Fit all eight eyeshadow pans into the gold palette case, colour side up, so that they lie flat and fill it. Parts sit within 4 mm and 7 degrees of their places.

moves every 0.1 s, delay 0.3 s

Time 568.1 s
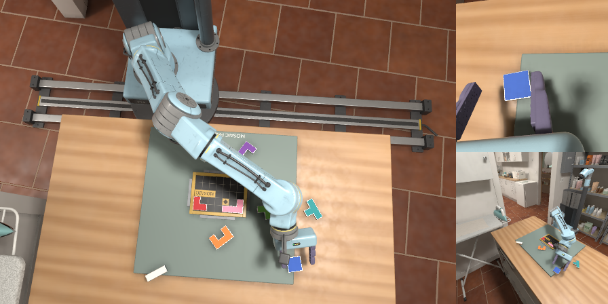C577 R534744229512556418401500486063e464710320

hold
R500503500500499500483
R500507499
R500510498500500500500
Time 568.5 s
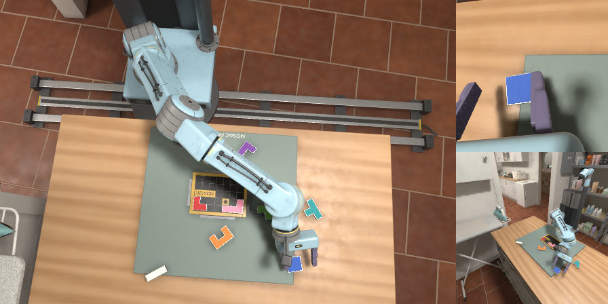C577 R535745229512555417401500486063e464710320

R500511499
R500509500
R500506500
R500504500
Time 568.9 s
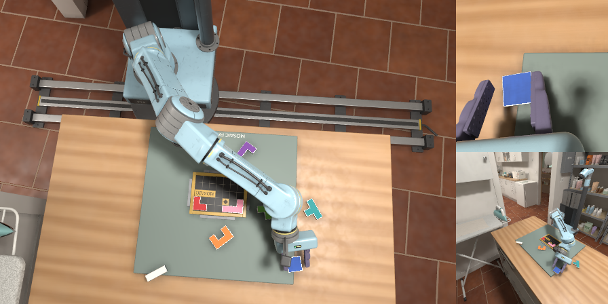C577 R535749228512555418401500485046e464711319

hold
hold
hold
hold
